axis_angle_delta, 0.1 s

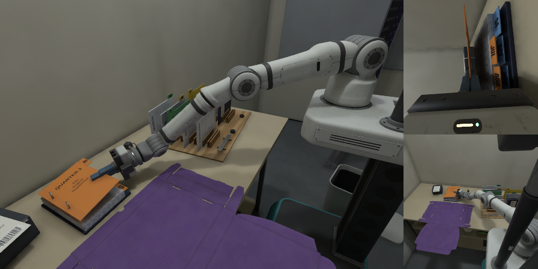R 698 640 74, 39 91 -16, 1 -17 -98, 1. Base. Camera 125 904 535, 46 -73 -51, -86 -51 -3

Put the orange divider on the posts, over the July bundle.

position: 0.0 0.1 -1.0; rotation: -0.99 -0.10 -0.03 1.7; gripper: 1.7
base: 0.0 0.0 0.0
